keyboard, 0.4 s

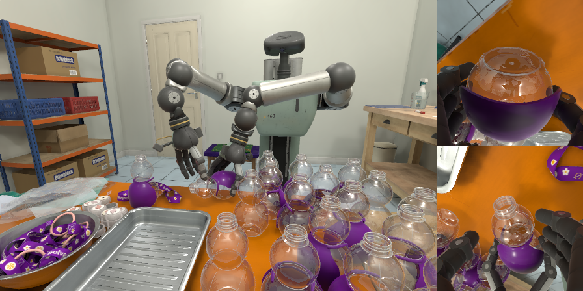R -73 248 642, 28 96 -5, -47 19 86, 77, tips 0 -47 145, 23 38 146, 0 47 147, -23 49 147. L 8 312 690, -35 92 -18, 59 6 -80, 87, tips 0 53 144, 23 -47 147, 0 -52 147, -23 -46 147. Camera 1061, -1 25 97, 100 2 0

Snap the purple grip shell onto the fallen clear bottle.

R> a63 r77 w12 k3 q4 j5 x7 thumb 0 7 1 index 0 -5 0 middle 0 -6 0 ring 0 -6 0 L> r36 x15
